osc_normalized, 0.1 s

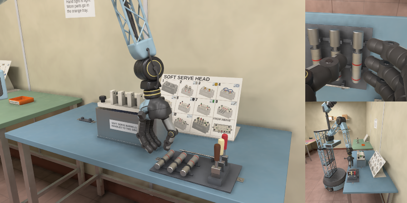R 596 -273 93, 4 -14 -99, -27 95 -14, 28, tips 0 -27 176, 30 25 178, 0 24 178, -30 24 178. Base. Camera 7 -876 486, 66 71 -26, 73 -68 -3

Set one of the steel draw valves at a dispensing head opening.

[0.009, -0.005, -0.075, 0.000, 0.000, 0.007, 0.64, 0.000, 0.000, 0.000, 0.000, 0.000, 0.000, 0.000, 0.000, 0.000, 0.000, 0.000, 0.000, 0.000, 0.000, 0.000]
